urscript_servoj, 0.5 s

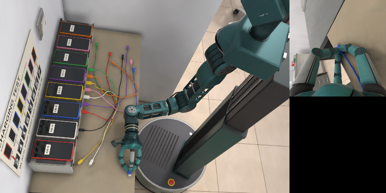R joints -40 1 91 98 -77 90, 205 404 18, -39 75 -53, 25 -47 -85, 6, tips 0 -3 146, 13 8 152, -13 8 151. Torso joints 663. Base. Camera 205 733 1228, 7 -49 -87, -89 -41 17
servoj([-0.7064, 0.0192, 1.5847, 1.7038, -1.3382, 1.5690])
rq_move(245)
set_thumb([0.000, -0.003, 0.146])
set_index([0.013, 0.008, 0.152])
set_middle([-0.013, 0.008, 0.151])
set_torso([0.663])
set_base([0.000, 0.000, 0.0000])

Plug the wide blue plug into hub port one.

servoj([-0.7093, 0.0150, 1.6577, 1.6848, -1.3266, 1.6437])
rq_move(254)
set_index([-0.003, -0.002, 0.142])
set_middle([0.003, -0.002, 0.142])
set_base([0.000, 0.000, -0.0004])
